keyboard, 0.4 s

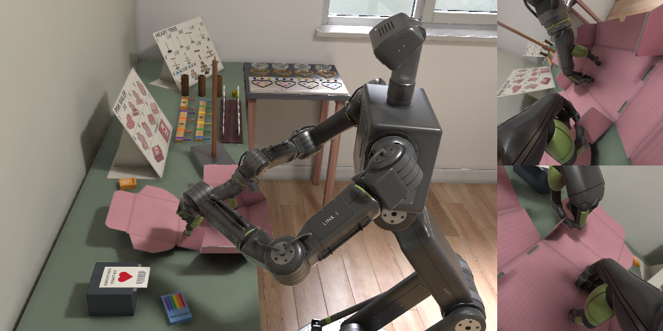R -46 958 1357, 1 100 -1, -99 1 -10, 38, tips 10 16 125, 21 69 125, 4 69 125, -12 70 122, -28 72 109. L -135 913 1234, -35 94 4, -12 0 -99, 0, tips 18 -39 106, 19 -53 109, 7 -45 63, -10 -42 56, -22 -42 51. Base. Camera 1755, 2 49 87, 100 -4 0

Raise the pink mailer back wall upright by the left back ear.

R> d1 x16 thumb 3 7 -1 index 2 0 0 L> d24 f20 s4 i1 j6
